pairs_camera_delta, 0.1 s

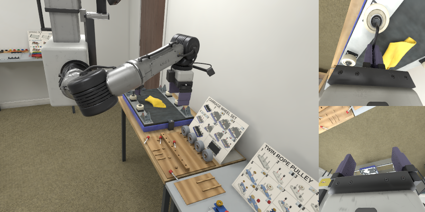R 69 -38 792, -7 88 46, 24 46 -85, 94. L -182 -109 1867, -6 88 47, 68 -31 67, 4. Base. Camera 932, 7 -88 -46

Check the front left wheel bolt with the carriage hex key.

R: position x=+0 y=+0 z=+0 | L: position x=-3 y=+2 z=-3 rotation rx=-0.3 ry=+4.0 rz=+2.1 grip=-4 | base forward=+0 left=+0 turn_left=+0.0
